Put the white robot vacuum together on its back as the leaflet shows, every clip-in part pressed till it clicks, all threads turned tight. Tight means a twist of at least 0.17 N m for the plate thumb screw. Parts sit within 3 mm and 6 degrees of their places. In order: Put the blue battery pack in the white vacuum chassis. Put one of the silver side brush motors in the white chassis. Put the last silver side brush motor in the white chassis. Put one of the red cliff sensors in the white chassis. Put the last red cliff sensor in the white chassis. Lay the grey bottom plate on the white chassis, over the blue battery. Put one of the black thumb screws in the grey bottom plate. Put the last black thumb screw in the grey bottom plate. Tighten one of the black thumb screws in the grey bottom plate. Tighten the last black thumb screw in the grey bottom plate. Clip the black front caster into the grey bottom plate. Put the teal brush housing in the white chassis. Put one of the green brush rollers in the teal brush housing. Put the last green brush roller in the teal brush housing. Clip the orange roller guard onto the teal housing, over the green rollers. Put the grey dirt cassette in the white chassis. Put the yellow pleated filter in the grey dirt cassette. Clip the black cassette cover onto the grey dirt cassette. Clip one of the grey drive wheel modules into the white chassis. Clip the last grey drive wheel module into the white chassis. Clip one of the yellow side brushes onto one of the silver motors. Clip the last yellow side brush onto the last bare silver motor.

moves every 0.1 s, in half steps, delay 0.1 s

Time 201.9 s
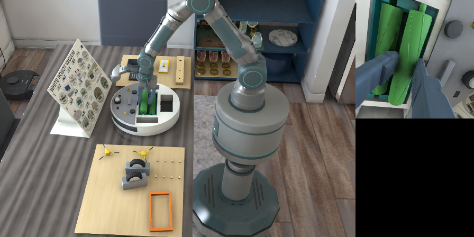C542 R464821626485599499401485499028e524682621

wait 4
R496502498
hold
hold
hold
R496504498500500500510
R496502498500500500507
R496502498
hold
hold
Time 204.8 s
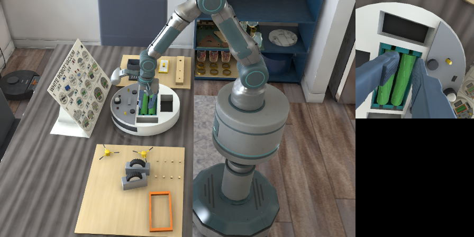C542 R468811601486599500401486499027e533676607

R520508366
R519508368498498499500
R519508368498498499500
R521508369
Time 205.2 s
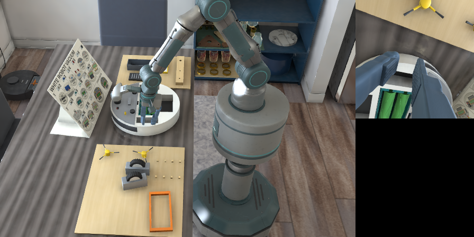C542 R472812574487599500401487498027e534677594

R520508366499498497500
R521510369
R519508368497498497500
R519508368496498498500
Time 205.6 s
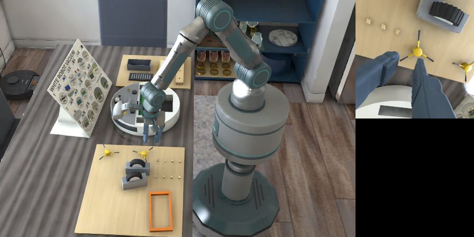C542 R476813550488599501401488497027e535680584

R519508368
R520508366498498499500
R520508366499496497500
R519508368
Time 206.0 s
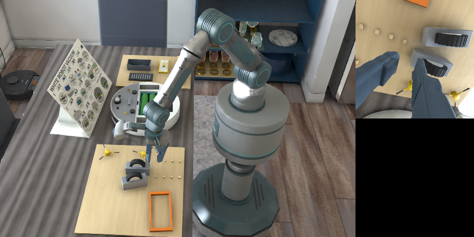C542 R481814520488599500401488496027e536688566

R518510370
R520518371498498499500
R519528372
R516544393
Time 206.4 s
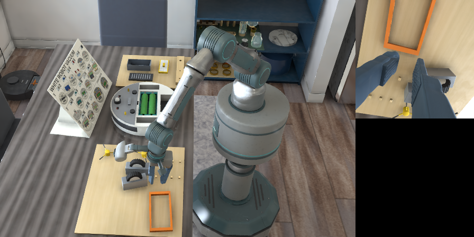C542 R485815497489599500401489494027e537696556

R511556419
R505558456
R498548479
R497528497
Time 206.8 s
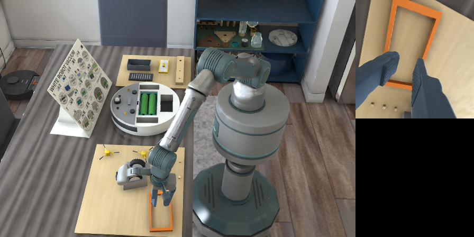C542 R488826479490599500401490494027e536710543

hold
hold
hold
hold
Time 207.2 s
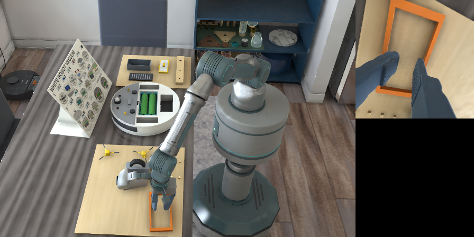C542 R488828479489599500401489494027e536710543

hold
hold
hold
R497502503
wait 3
R500512500
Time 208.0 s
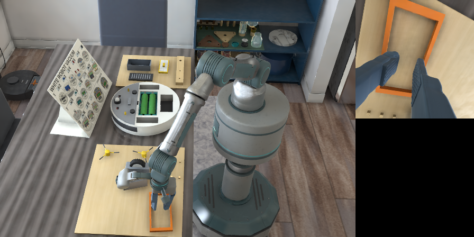C542 R488828480489599500401489494027e535710543

R500524500499498497500
R500530500
R497528501
R497524501
